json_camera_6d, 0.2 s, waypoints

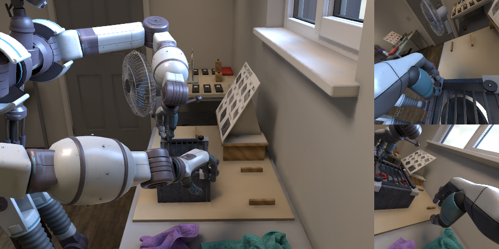R 50 175 1063, 34 69 64, 58 -69 43, 36, tips 21 29 153, 34 86 155, 9 86 154. L -80 48 1474, 0 92 40, 49 35 -80, 17, tips 20 -39 153, 34 -78 155, 9 -75 154. Base. Camera 1588, -3 -93 -37
{"right": {"position": [0.050, 0.175, 1.063], "rotation": [-0.736, -0.226, 0.639, 0.584, -0.689, 0.429], "gripper": 0.036, "thumb": [0.021, 0.029, 0.153], "index": [0.034, 0.086, 0.155], "middle": [0.009, 0.086, 0.154]}, "left": {"position": [-0.080, 0.048, 1.474], "rotation": [0.872, -0.199, 0.447, 0.489, 0.347, -0.800], "gripper": 0.017, "thumb": [0.020, -0.039, 0.153], "index": [0.034, -0.078, 0.155], "middle": [0.009, -0.075, 0.154]}, "base": [0.000, 0.000, 0.000]}

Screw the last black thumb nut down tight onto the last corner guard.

{"right": {"position": [0.050, 0.175, 1.063], "rotation": [-0.736, -0.227, 0.638, 0.585, -0.689, 0.429], "gripper": 0.036, "thumb": [0.021, 0.029, 0.153], "index": [0.034, 0.087, 0.155], "middle": [0.009, 0.087, 0.155]}, "left": {"position": [-0.080, 0.045, 1.473], "rotation": [0.859, -0.205, 0.469, 0.512, 0.334, -0.792], "gripper": 0.017, "thumb": [0.021, -0.040, 0.153], "index": [0.034, -0.078, 0.154], "middle": [0.009, -0.076, 0.154]}, "base": [0.000, 0.000, 0.000]}
